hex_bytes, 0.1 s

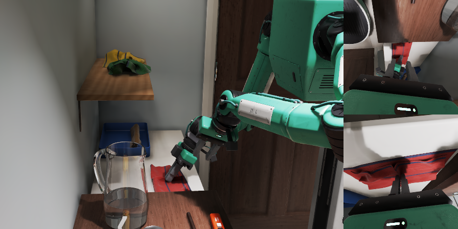R 5 601 1196, -54 84 -11, 21 1 -98, 4. L 102 440 1035, -35 85 39, -93 -34 -10, 30. Base. Camera 618, 1 30 96, 100 -2 0

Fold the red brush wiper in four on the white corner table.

8017FB800800800800FD3800800800800800800B9D800800800
